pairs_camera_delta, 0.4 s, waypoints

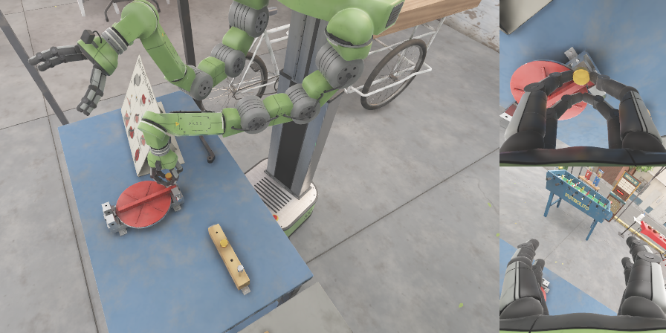R -447 -191 698, -70 70 -13, -70 -71 -6, 126, tips 18 -74 147, 18 74 147, -18 74 147, -18 -74 147. L -293 47 1050, -5 67 74, 99 10 -2, 19, tips 18 15 146, 18 -20 147, -18 -5 143, -18 6 142. Base. Camera 1768, 4 -61 -79

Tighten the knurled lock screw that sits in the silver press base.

R: position x=+1 y=+0 z=+0 rotation rx=+0.0 ry=-0.1 rz=+0.0 thumb thumb_x=+0 thumb_y=+0 thumb_z=+0 index index_x=+0 index_y=+0 index_z=+0 middle middle_x=+0 middle_y=+0 middle_z=+0 ring ring_x=+0 ring_y=+0 ring_z=+0 | L: position x=-13 y=-7 z=+5 rotation rx=-2.2 ry=+33.8 rz=+43.3 grip=-15 thumb thumb_x=+0 thumb_y=-18 thumb_z=-9 index index_x=-1 index_y=+29 index_z=-13 middle middle_x=+0 middle_y=+13 middle_z=-7 ring ring_x=+0 ring_y=-14 ring_z=-7 | base forward=+0 left=+0 turn_left=+0.0
